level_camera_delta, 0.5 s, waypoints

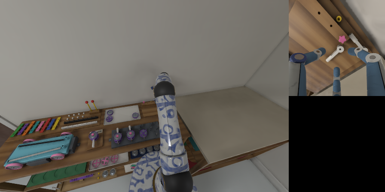R 143 626 638, -2 100 -2, 88 2 48, 61, tips 0 -39 147, 33 19 147, -34 19 146. Base. Camera 1486, 0 66 75, 100 0 0

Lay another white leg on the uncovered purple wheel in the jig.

R505515510501511500501i501501500m500500500 B500500500
